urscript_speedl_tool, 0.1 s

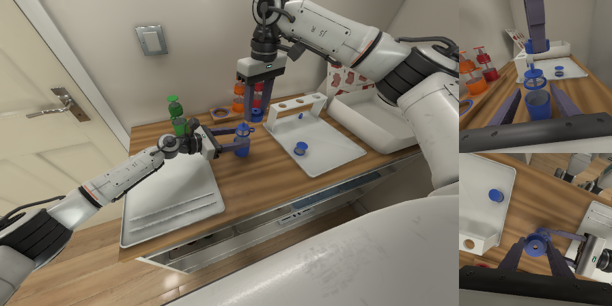R 85 294 429, 1 100 -1, -84 0 -54, 52. L 41 393 427, 85 27 46, 47 0 -88, 72. Base. Head -20 49. Camera 1342, 0 75 66, 100 0 0

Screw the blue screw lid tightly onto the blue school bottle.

speedl(in_tool([-0.053, 0.073, 0.046, 0.00, 0.03, -0.32]), a=5) # right
rq_move(164) # right
speedl(in_tool([0.000, 0.003, 0.020, 0.00, 0.00, 0.00]), a=5) # left
rq_move(111) # left
set_base([0.000, 0.000, 0.00])
set_head([0.00, 0.00])
